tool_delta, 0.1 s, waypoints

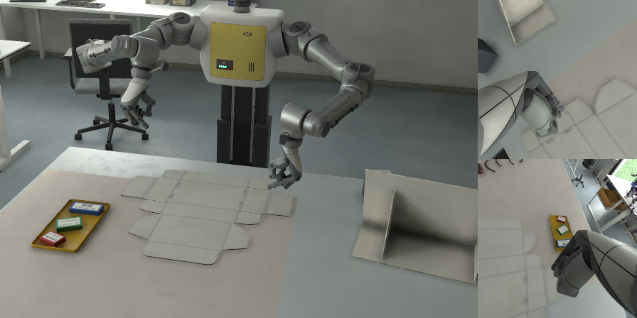R -272 715 1699, 33 94 9, -69 30 -66, 0, tips 23 48 87, 19 52 135, 6 47 80, -11 44 71. L 128 851 1572, -66 74 13, -73 -67 14, 0, tips 22 -48 87, 19 -51 134, 6 -47 80, -11 -43 71. Base. Camera 975, 1 44 90, 100 -3 0

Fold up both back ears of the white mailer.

R499523524510510524501t500500500i500501500m500500500r500500500 L501491510499500500500t500500500i500499501m501500500r500500500 B500500500
